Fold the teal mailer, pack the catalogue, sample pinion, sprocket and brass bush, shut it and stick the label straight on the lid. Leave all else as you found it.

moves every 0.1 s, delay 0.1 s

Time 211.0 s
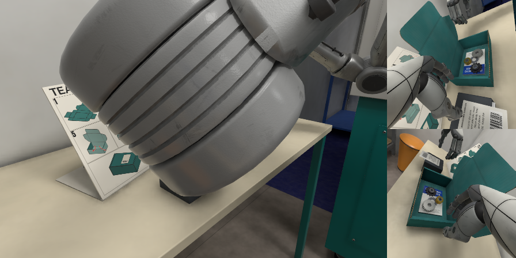C521 R553553465501600500411500455029t515528634i525573635m506573635r489574632e650533451 L501552395500600500493500400070t512492634i525406636m506406635r489406631e499508283

R481498506501498501500 L486499503500498501500 B483505490
R481499507 L486499504500498500500 B483505490
R481500507500498500500 L485500504500498500500 B483504490
R481499507500498500500 L486499503500498500500 B483504490
R481499507e478497507 L486499503500498500500 B483505490
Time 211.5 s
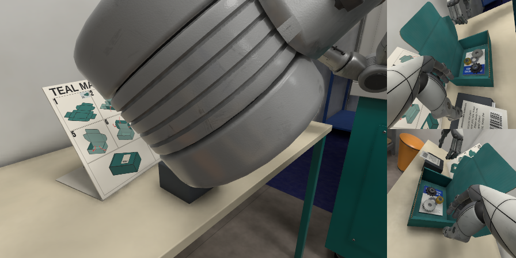C521 R553553465501600500411500455029t515528634i525573635m506573635r489574632e650531449 L501553395500600500493500400070t512492634i525406636m506406635r489406631e501506283

R482498506500498501500e479498505 L486499503500498500500 B484505491
R483498505 L486499502500498501500 B485504491
R483499506500498500500 L488499503501498501500 B486504491
R485500506 L489499503 B486504492
R486499506501499501500 L490499503500499500500 B487504493
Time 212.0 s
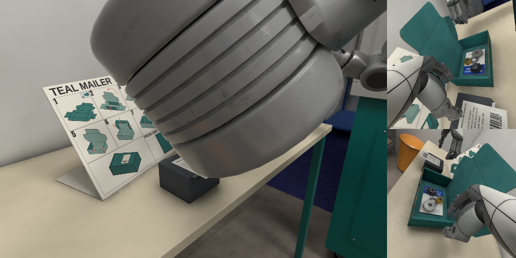C521 R553553465501600499411500455029t515528634i525573635m506573635r489574632e649530446 L501553395500600500494500400070t512492634i525406636m506406635r489406631e503505283

R487498504501499501500 L490499502500498500500 B488503493
R489499504 L491499502 B490503493
R490499504500499500500 L492499501 B491503495
R492499503500499500500 L493499501500499500500 B492502496
R492499502 L495500501 B493502496
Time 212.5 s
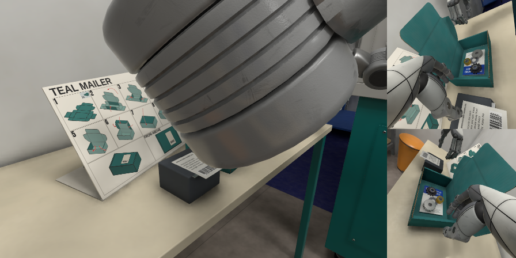C521 R554553465500600500410500456029t515528634i525573635m506573635r489574632e650528444 L501552395500600500493500400070t512492634i525406636m506406635r489406631e505503283

R495499502 L497499501 B495501496
R497499501 B496501498
R498499500500499500500 L498499500
hold
L500499499
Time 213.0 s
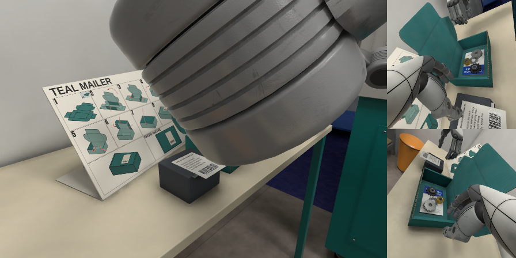C521 R554553465500600500411500455029t515528634i525573635m506573635r489574632e650527443 L501552395500600500493500400070t512492634i525406636m506406635r489406631e506503283

hold
hold
hold
R501498499 L501498499
Re497502502 Le498502502
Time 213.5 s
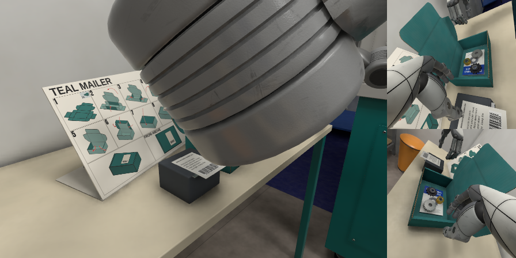C521 R554553465500600500411500455029t515528634i525573635m506573635r489574632e650526443 L501552395500600500493500400070t512492634i525406636m506406635r489406631e506503282

Re496506504 Le497504502
Re496509505 Le496507502
Re495511506 Le495508502
Re495513506 Le494509502
Re494514507 Le494510502
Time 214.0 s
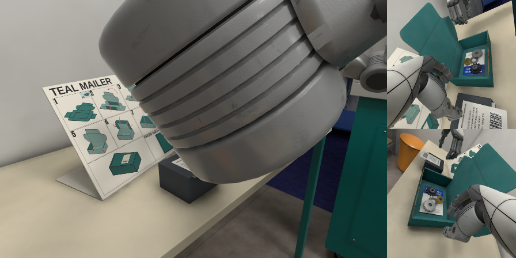C521 R554553465500600500411500455029t515528634i525573635m506573635r489574632e649530444 L501552395500600500493500400070t512492634i525406636m506406635r489406631e504505282

Re494514508 Le493511503
Re493514508 Le493511503
Re493514508 Le493511503
Re493513507 Le494510503
Re494512507 Le495509503
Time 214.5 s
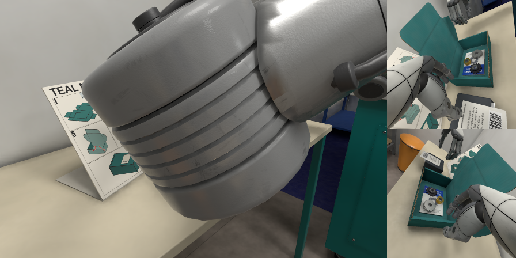C521 R554553465500600500411500455029t515528634i525573635m506573635r489574632e647538448 L501552395500600500493500400070t512492634i525406636m506406635r489406631e501511283

Re494509506 Le495508503
R501500499e495508505 L501500499e496506503
Re496505503 Le497504503
hold
hold
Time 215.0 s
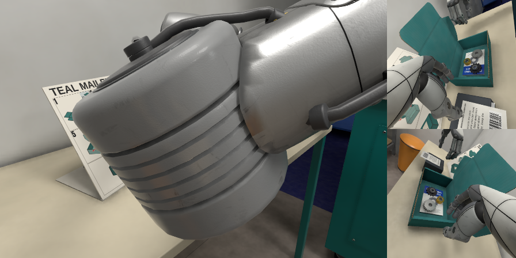C521 R554553465500600500411500455029t515528634i525573635m506573635r489574632e645543450 L501552395500600500493500400070t512492634i525406636m506406635r489406631e499515283

R501498500498501500500 L501499499501499498500
R504494504491505501500 L499493498505495490500t501497500i500503500m500504500r500504500
R508488508482510503500 L497487496509491482500t501496500i500504500m500505500r500505500
R511485510477513504500 L495484494511488477500t501496500i500504500m500505500r500505500
R512485510476513504500 L496484494512487476500t501495500i500505500m500505500r500505500
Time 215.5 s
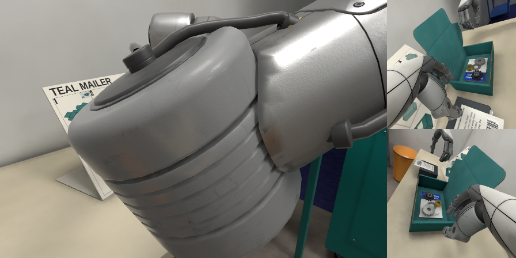C521 R555549467497599483407491464029t515528634i525573635m506573635r489574632e646543450 L501549395517598509502509400064t512489634i525409636m506410635r489409631e500516280

R511486510477513503500 L496485495512487476500i500505500m500505500r500505500
R510487510476514503500 L496485496512487476500t501495500i500506500m500506500r500506500
R509486510476514504500 L496485498512487476500t501493500i500507500m500505500r500505500
R507487510476513504500e498507491 L495485501512487476500t501491500i500506500m500505500r500505500
R504487509477513503500e495507491 L495485506512488476500t501491500i500505500m500505500r500505500
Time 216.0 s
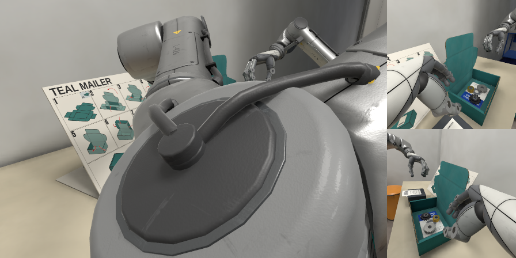C521 R560542471482582446403476495029t515528634i525573635m506573635r489574632e649546447 L500540394550579536532522408048t513481634i525417636m506418635r489417631e506522270

R499486508477513503500 L493484511512488476500t501497500i500505500m500505500r500505500
R494486507477513503500 L492484518512487476500t500497500i500506500m500505500r500505500
R489485506476513504500 L491484523512487476500t500497500i500505500m500504500r500505500
R483485505476514504500 L491482531512487476500t500492499i500504499m500502500
R477484504477514504500 L490481536512487476500t500501500i500502500r500501500
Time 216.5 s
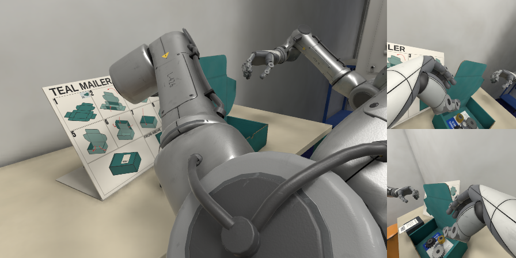C521 R556533474463553424407475528029t515528634i525573635m506573635r489574632e646549442 L496531404566543562560520423033t515474634i525425636m506425635r489425631e512532272

R470484502477513504500 L489481540512487476500t500499500
R465483502477513504500 L489483539511488478500t500491498i500507499m500504499
R462483501476514504500 L494488526508492486500t500499500i501500500m500501500
R464484500478513503500 Li500499500r500501500
R477489498486509502500e485503488
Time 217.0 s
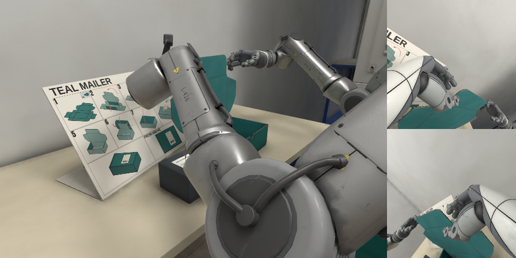C521 R538524476442516420419488557029t515528634i525574635m506573635r489574632e635552434 L491522422562509578577508437024t516468633i525429635m506427635r489425631e519541289

R491494497 L502499498500499500500i500498500
hold
hold
hold
hold
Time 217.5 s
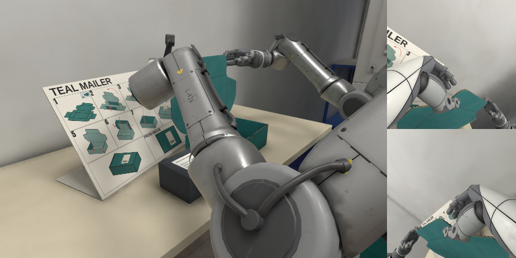C521 R534522476437509422422492562029t515528634i525574635m506573635r489574632e631553431 L491522421562508578578508438029t515472634i525426635m506426635r489426631e520542290

L500499499
R500499498
hold
hold
hold
R491500490499500499500t500501500i500499500r500497500e497500498 L508500512499500499500t500498500i500503500m500502500r500502500
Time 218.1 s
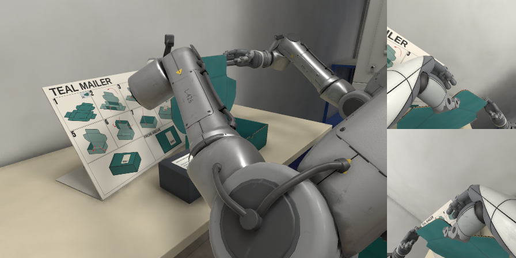C521 R534522476437509422422492562029t515528634i525574635m506573635r489574632e631553431 L491522421562508578578508438029t515472634i525426635m506426635r489426631e520542290

R482501481498500498500t500506499i500497499m500498499r500494500e501501499 L515500524498500498500t500497500i500501500m500501500r500505500
R480502479497500497500t500502500i500499500m500498500r500498500e500501498 L517501528498500497500t500499500r500501500
R485502484498501497500t501504500i500496500m500495500r500497500 L514501522498500497500t500497500i500502500m500503500r500503500
R492500490t500503500r500495500 L509500513t501497500i500504500m500505500r500505500
Ri500495500m500495500 Lr500505500
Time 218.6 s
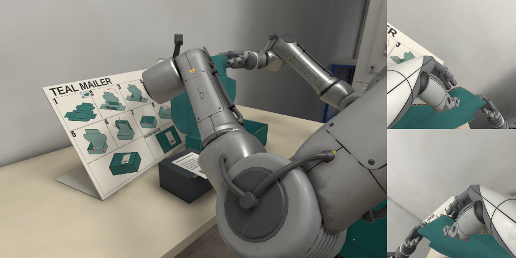C521 R526523469438509422422497562024t515531634i525572635m506571635r489570632e631554429 L496523431562508578578503437026t515470634i525428635m506428635r489429631e522544299

Rt501504500i500495500m500495500 Lt501497500i500504500m500505500r500505500
Ri500495500 L501499498t500497500i500504500m500505500
Rt500503500r500499500 Lt500497500i500504500
Rt500504499i499498499m500498499 Lt500497500i500504500
Rt500500501i500499500m501499500 Lt500497499i499502499
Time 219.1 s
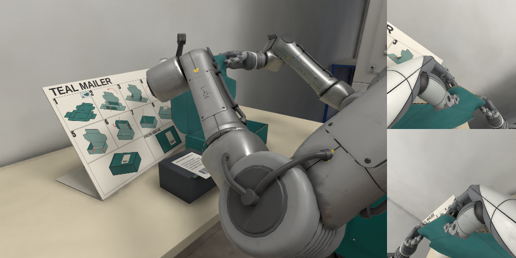C521 R526523468437509423422497563012t516536634i525564635m506564635r489565632e631554429 L497523432562508578578503437014t516465634i525434635m506436635r489435631e523544300

Rt500501500i500499500 Lt500501500i500501500
Rt500506498i500496499m500498499 Lt500499500i500501500
Rt500501500i500501500m500501500 Lt500494498i500504499m500502499
Ri500501500m500501500 Lt501487496i499507497m500504498
Ri500501501m500500501r500498500 Lt500500501i500501501m500501501r500502500
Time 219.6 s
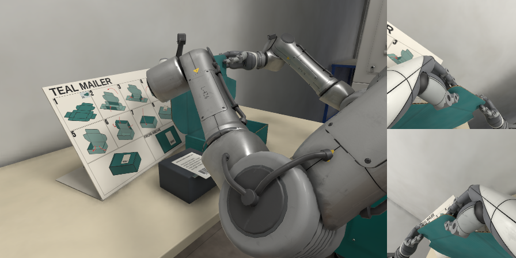C521 R526523468437509423422497563006t517540634i525562635m507563635r489564632e631554429 L497523432562508578578503437006t517460633i525439634m506438635r489436631e523544300

Rt500502500i500497500m500496500r500494500 Lt499507502m500503501r500505500
Rt501505500i500496500m500495500 Li500495501r500505500
Ri500495500m500495500r500494500 Li500497500m500505500r500505500
Rt501504500i500496500m500495500r500496500 Lt500498500i500502500m501500500r500505500
Rt500499500i500495500 Lt501491498i499508499m500501499
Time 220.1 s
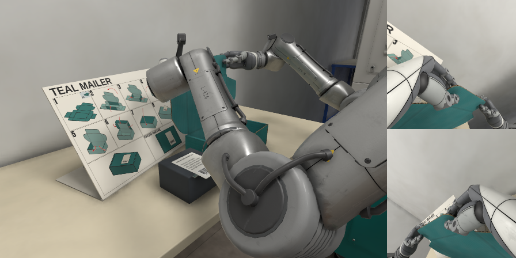C521 R526523468437509423422497563001t517542635i525559636m507559635r489558632e631554429 L497523432562508578578503437010t516465634i525436635m506442636r489441632e523544300

Rt501506498i499498499m500499499r500497499 Lt501484496i499511497m500502498
Rt501514495i499496497m500499498 Lt502483494i499510496m500504498
R501499498501500501500t502519493i498493497m500497498r500497499 L501499499501500502500t501486495r500502500
R504499496506499508500t502517494i499492497e504501501 L504499497506501508500t501487495i499507497r500504498
R507499494512497515500t501516494m499496498r500496498e512501504 L507499494512503515500t501488496m499504499
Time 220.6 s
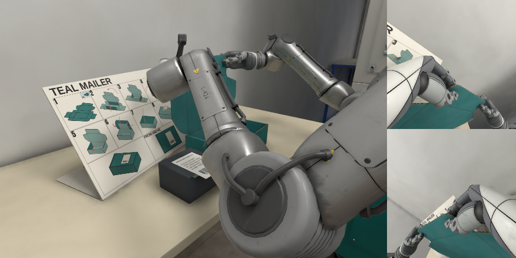C521 R526523468437509423422495563000t517544634i525559635m507558635r489556632e631554429 L497523433562509578578505437000t517458633i525443634m507443634r489444632e523544300

R508500493516497519500t501515494i498491496e510501503 L509501492514504519500t501488496i498508497e490492489
R508501493517497519500t501516494r500498499e502501498 L508502492514503520500t501488496i498509497r500501500e502501499
R508502493517497519500t501516494i498490496 L508503493514503520500t501487496
R508504493517496519500t501515495r500501500 L508504493515504521500t501488495
R507505494517496518500t501515494r500499500e499498506 L508506493515504521500t501488496i498511496m500502499r500501500
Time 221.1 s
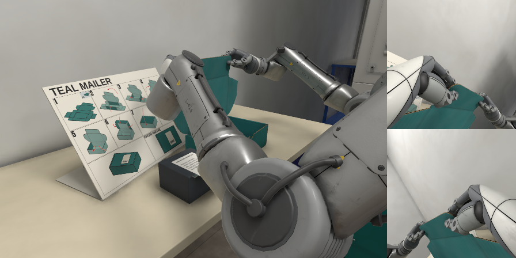C521 R530523464438511422428454551000t518544634i525560636m506557634r489553631e634555428 L501523429563511577566545440000t517457633i525441635m506444634r489447631e523545297

R507507494517496518500t501514494i498488495e500496509 L508507494514504521500t500488495
R506508494518497518500t501514494i498487495r500499500 L507508495514503521500t500489496i498512495
R506508495518497518500t500514495m500497499r500499500 L506509495514503522500t500489496r500501500
R505509495518497517500t500514495r500498499 L506510495513503522500t500488495m500503498e500498515
R504509496518497517500t500514495 L505510496513503522500t500488496i498510496r500502499e494494511
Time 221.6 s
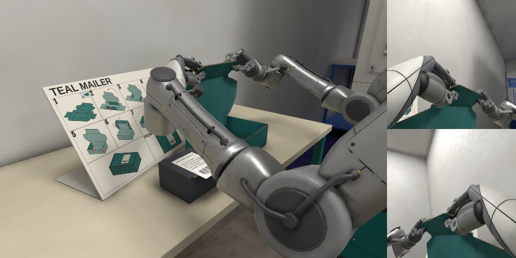C521 R533526462438515423446421528000t518544634i526560635m506557635r489554631e632554429 L505526426561515577539579454000t517457633i525442635m506444635r489447631e534551308

R504510496519498517500t501515494i497489496 L505511496513503522500t500488495e492492512
R504510496519498517500t501515494i497490496 L505510496513503522500t500488495e490490511
R504510496519498517500t500515494 L504511496512502522500t500488495e490490511
R503510497519498517500t500515494 L503511497512501522500t500488495e492491513
R502510497519499517500t500515494 L503511498513501521500t500488496
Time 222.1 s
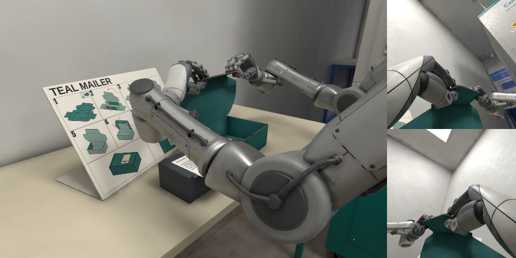C521 R535531460434519427474404498000t517544634i524559635m506557635r488555631e627551432 L507531425557520580504596474000t517458633i524442635m506443634r488446631e531548312

R502511498518499517500t500515494i499490496m500497499 L502512498513501521500t500488496
R501511498517499518500t500515494 L502512498513501521500t500488496m500503499
R501510498516499517500t500515494e491487514 L501511499513501520500t500487496
R501506499511500510500t500515494e496490512 L500507499508501513500t500486495
Rt500516494e499494508 Lt500486495
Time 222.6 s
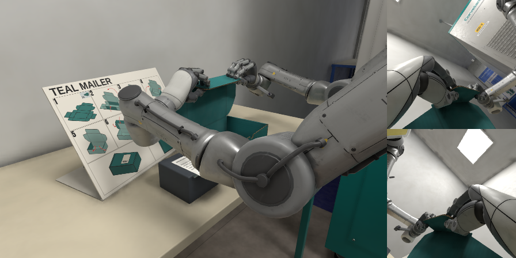C521 R535536460428518433504405469000t517543634i525558635m506557635r488555631e621547436 L507536425550519585469595497000t517458634i524443635m506443635r488446631e529545319

R501500499501499500500t500516494r500496498 L501501499t500487495m500504498r500504498
Rt500516494 Lt500487495
Rt500516494 Lt500487495
Rt500514495i498492497m500498499 Lt500488496i499508497m500503499r501503499
R501498499498500496500t500506498i499496499m500499500r500499499 L501500499498500498500t500494498i499504498m500501499r500501499
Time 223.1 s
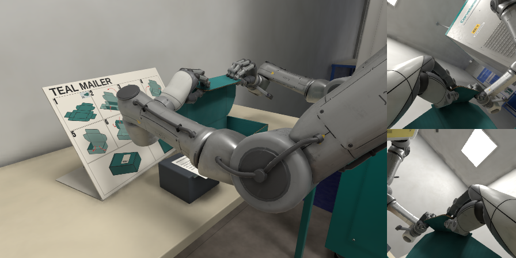C521 R535537460428519433506406467000t517543634i525558635m506557635r488554631e621545438 L507536425550519585467595498000t517458634i524443635m506444634r488446631e529543320

R501497498495500493500t500499500i501500500m500501500r500501500 L501498498495500494500t500501500i500499500m500499500r500499500
R501495498493500491500i500501500 L502497498493500492500
R501494498492500490500t500501500i500499500m500499500r500499500 L502497497492500491500
R506493503492500491500t500501500i499500500m500499500r500499500 L497495492492500491500
R513491511493500492500m500501500r500500499 L491493484493500491500m500500499
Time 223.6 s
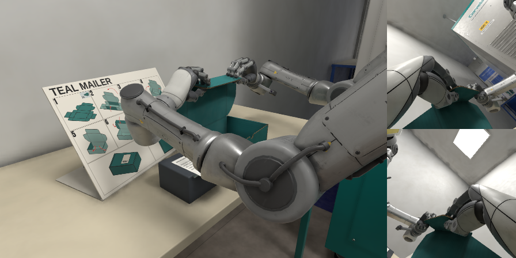C521 R536535460431521431494403477002t517541635i525559636m506558635r488556631e623547437 L507535424552521583478597489002t517460634i524441635m507442635r488444632e530545318

R517490517496501492500t500497499i500504499m500504499r500504499 L486492479494500494500t499504500i500497500m500497500r500497499
R517492519500502493500t500498499m500503499r500504500 L486493478493499498500t500502500i500497500m500496500e488498478
R514496517509503494500t500497499i500503499m500503500r500504501 L487497481492497507500t499504500i499496499m500493500r500494500
R510501513519504495500t500498500m500502500r500504501 L489501485491495517500t500501500i500498499m500497500
R506504509525505496500t499495501i500504501m500505501r500508500 L491504490491495524500t499505501i500496500m500495501r500491500
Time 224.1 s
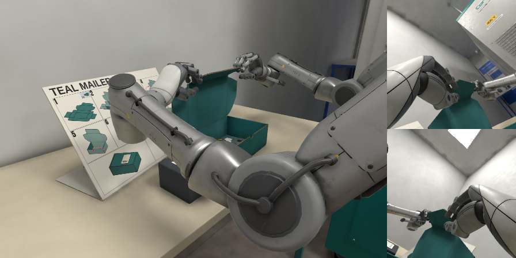C521 R543533469432532434481405474008t517539634i525563635m506562635r488560631e630547441 L500533415549532581478595476010t516463634i524436635m507436635r488440631e526546307

R505506507528506497500t500498501i500502501m500503501r501505500 L493506493491495527500t499503501i501498501m500498501r500494500
R504507506530506497500t499495500i500505500m500505500r501507500 L494507495491495528500t499506500i500495500m500495500r500492500
R503507505530506497500t500499500i500501500m500501500r500501500 L495508495491494528500t500501500i500499500m500499500r500499500
R503508505529506497500t499497500i500503500m500503500r500504500 L495508495490494528500t499504500i500497500m500497500r500496500
R503509505529505497500t500499500i500501500m500501500r500501500 L495509495490494528500t500502500r500499500
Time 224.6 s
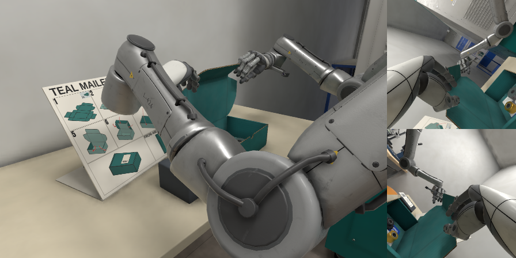C521 R545538474429562466471431434017t516534634i525568635m506567635r489568631e637545446 L495539412518562576442569458020t516468634i525432635m507432635r488432631e519542297

R503509505529505497500t499496500i500504500m500505500r500504500 L496509495491494528500t499505500i500495500m500495500r500495500
R503509504529506497500t499493500i500507500m500507500r500507500 L496510496491494528500t499507500i500493500m500493500r500493500
R502506502521504498500t498490500i500510500m500510500r500510500 L497506497494496520500t498510500i500490500m500490500r500490500
R501502500510502499500t498489500i500511500m500511500r500511500 L499501498497498509500t498511500i500489500m500489500r500489500
Rt498489500i500511500m500511500r500511500 Lt498511500i500489500m500489500r500489500
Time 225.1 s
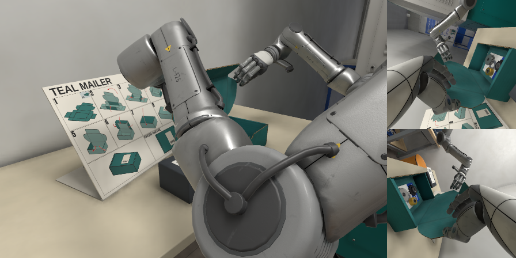C521 R546543478431572502463467413035t514525634i525576635m506576635r489577631e644547445 L491543410483572567424533444039t514477634i525422635m507422635r488422631e516538290

Rt498489500i500511500m500511500r500511500 L501500499500500500500t498511500i500489500m500489500r500489500
Rt498489500i500511500m500511500r500511500 L501500499t498511499i500489500m500489500r500489500
Rt498490499i500509500m500510500r500510500 Li500492500m500492500r500492500
Ri500506500r500506500 Lm500495500
Rm500503500 Lt500501500
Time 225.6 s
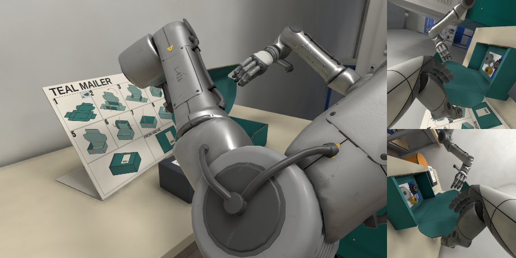C521 R546543478431572503462467413067t512509634i525593635m506593635r489594631e644547445 L491544410482572567424533444070t512492634i525407635m507407635r488406631e516538290

Rt500499500
R497500501503496498500 L498500502498504503500
R493501503507490496500 L495501506495510506500
R490502504510486495500 L494501509493514508500
R489503502510485494500 L495502510492515508500
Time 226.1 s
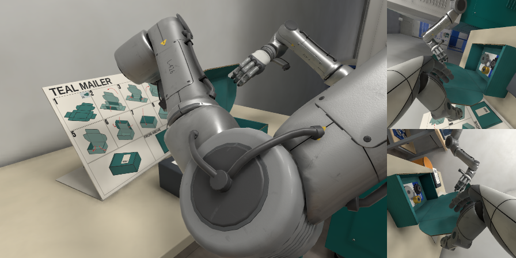C521 R544544479433574501469474408071t512507634i525594635m506595635r489595631e642544448 L490544412484574565417526450071t512493634i525406635m507406635r488405631e513535292

R489501497509487494500 L499501511492514508500
R488500491508490494500 L505500513493512507500
R488499484503497498500 L512499514497503502500
R489497479496506503500t500501500i500499500m500499500r500499500 L518498515503493497500t500498500i500501500m500501500r501501500
R495496480493513506500t500502500r500497500 L519497509507487494500r501502500
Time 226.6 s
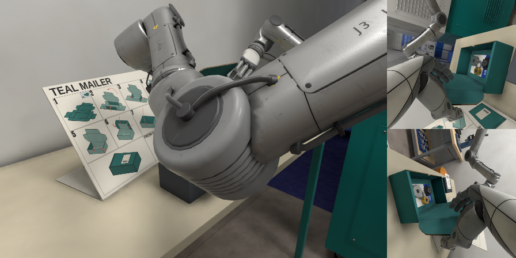C521 R537545476439579500482486403071t511507634i525594635m506595635r489595631e635537454 L492545419487579560409514462071t512493634i525406635m507406635r488405631e506526304

R501496485492516507500t501511500i500495500m500498500r500494500 L515496501509485494500t501491500i500505500m500502500r500506500
R505497488493515506500t501520499i499491500m500496499e510524474 L511497496508485495500t501481499i500509500m500504499
R506499491495514505500t502525498i499488499m500494499 L509499495506485496500t502475498i499512500m500506499
R505501491498511503500t501520498 L509500495503488498500t501480498
R505501491501508500500t501518498i500489499m500491500r500497500 L509501496500492501500t501482497i499511498m500509499r500504500
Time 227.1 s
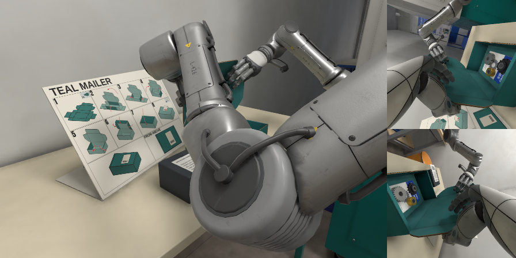C521 R538544470432573508461473412047t514523633i524584635m506589634r489589631e640548442 L498544420478574564422527443047t514477633i524416635m507411634r489410631e515538298

R505502491503506497500t500515497i500490499m500490499r500493500 L509501496497494503500t500485497i500511498m500510499r500507500
R505502491505505496500t500515497i500491499m500490499r500490500 L510501496496495504500t500485497m500510499r500510500
R503501491505505496500t500514496i500492499m500492499r500489500 L510501498496495504500t500486497i500506499m500507500r500512500
R502500491505505496500t500513497i500494499m500494500r500490500 L509500500496494504500t500487497i500505499m500506500r500510500
R501500491505506496500t500512497i500494499m500495500r500492500 L508500500495494504500t500488497i500506499m500505500r500508500
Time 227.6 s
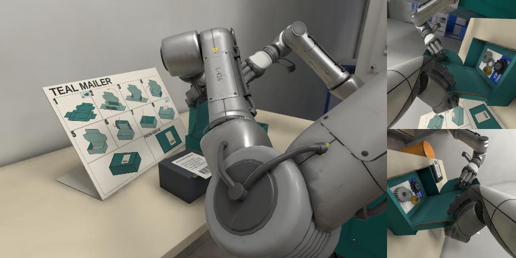C521 R540545467438576520451481415023t516534632i524570633m506576633r489578632e643552438 L501546418468575557427519434023t516466632i524429633m507423634r489422631e519542296

R501500491505506496500t500511497m500495500r500495500 L508500500495495504500t500490498i500505500m500505500r500505500
R500500491505505496500t500511497i500496500m500495500r500496500 L508500501495495504500t499493498i500502500r500504500
R499499492505505496500t500511497i500496500m500496500r500496500 L507499501495494505500t499493498i500501500
R499499493505505496500t500510497m500497500r500496500 L506499502495494505500t499495498
R499499494506506496500t500510497i500496499m500496499r500496500 L505499502495494504500t499493498
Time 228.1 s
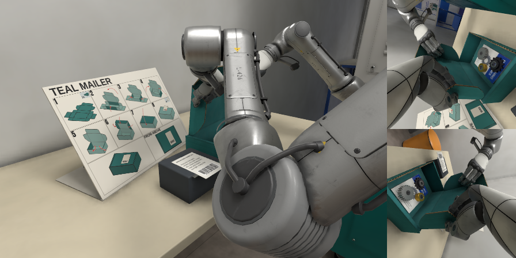C521 R541546464446578532442493419008t517542631i524563633m506569634r489570632e643554435 L504546418457577546433507426013t517461631i524435633m507429634r489429631e521543300

R499499495505505497500t500510497i500497499r500496500 L504499501496496503500t499495498
R500499497503503498500t500509497i500497499m500497499 L503498499497497503500t499492498i500501500m500501500
Rt500509497i499497500m500498500r500497500 L501498498t499492497
R501498499t500509497i499496499m500498500 Lt500489497i500505500m500504500r500504500
Rt500509497m500498500 Lt500490497m500504500
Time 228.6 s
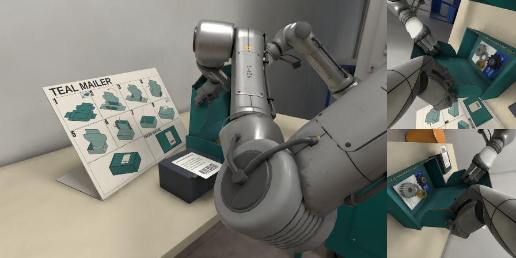C521 R540546464451578539437500422002t518545631i524561633m506565633r489565632e642554434 L504546419451578540437500422010t517459631i524436633m507430634r489429631e522543304

Rt500510497i500495499m500498500r500498500 Lt500490497i500505499m500504499r500504500
Rt500510497 Lt500491497i500504499m500504499r500504500
Rt500510496i500494498m500498500r500498500 Lt500491497
Rt500511496i499493498m500497500r500498500 L502499499t500490497i499504499m500503500r500503500
R505503494503500504500t500511496r500498500 L507502496503500504500t500490496i499504499r500502500
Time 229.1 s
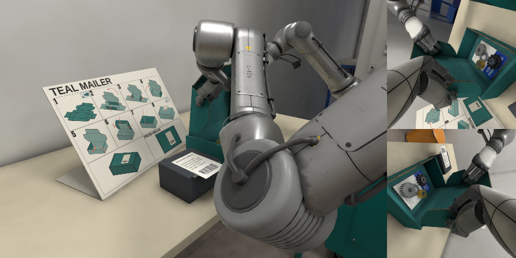C521 R541546464451578539437500422000t518545631i524560633m506562633r489562632e642554435 L504546419451578540437500422001t518455631i524440633m507436633r489436631e522543304

R511508489508500509500t500512496 L513507491508500509500t500490496i499505499m500502500r500502500
R516513485511500513500t500513495i499493498m500498500r500498500e532521462 L518512487511500513500t500489496i499506499m500502500r500502500
R517517484512500515500t501514495 L519515485512500515500t500489496
R516520485513500516500t501514494i499492497r500498500 L518518486513500516500t500488496i500507498m500502500r500502500
R517523486513500515500t501515494 L518522486513500516500t500487495r500502500
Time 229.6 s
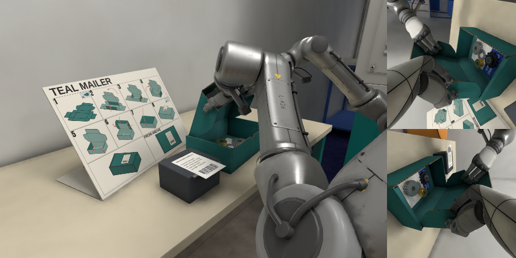C521 R546550459437560550437499422000t518545632i524560634m506560633r489560632e654561422 L510550414438560550437500422000t518455631i523440634m507438633r489438631e532551294

R516527487512500515500t501515494i499491497m500498500 L517526487512500515500t501487495m500502500
R514530488511500514500t501515494r500496498e537506458 L516529488511500514500t501486495i499508497m500502500r500502500
R512532489511500514500t501515494 L513532490511500514500t501486495r500503499
R510534491512500514500t501515494r500497499 L511533491512500514500t501486494
R507526495509501510500t501515494r500499500 L507525494508500511500t501485494i498509497m500502499
